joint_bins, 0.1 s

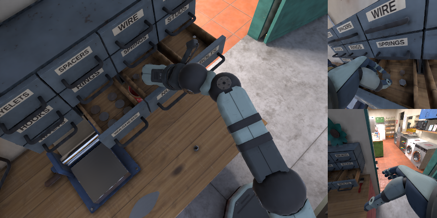R joints 170 27 32 44 72 -64 -20, 479 -319 532, 29 70 -65, 88 -47 -11, 81, tips 13 -10 103, 18 89 104, 3 90 105, -11 90 102. L joints 135 -6 25 41 42 -32 26, 731 126 332, 46 -32 -83, -70 -70 -11, 9, tips 13 -23 104, 13 -52 105, 5 -37 57, -8 -35 51. Torso joints 703. Camera 390 329 891, 37 -22 -90, -67 -74 -9

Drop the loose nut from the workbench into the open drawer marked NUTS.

128 128 128 128 128 128 128 255 128 128 128 128 128 128 128 128 128 128 128 128 122 127 124 124 126 127 127 0 128 128 128 128 128 128 128 128 128 128 128 128 128
